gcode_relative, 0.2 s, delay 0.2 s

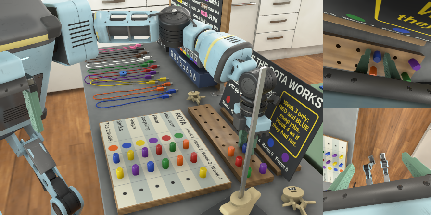R 492 -109 1043, 0 0 -100, 0 -100 0, 110. L 622 455 775, -1 0 -100, 87 -50 -1, 30. Base. Camera 917 -196 1307, -60 62 -51, 72 69 -1

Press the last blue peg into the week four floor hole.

T2 G91 G1 X0.0 Y0.0 Z0.0 A0.0 B0.0 C0.0 S0.0
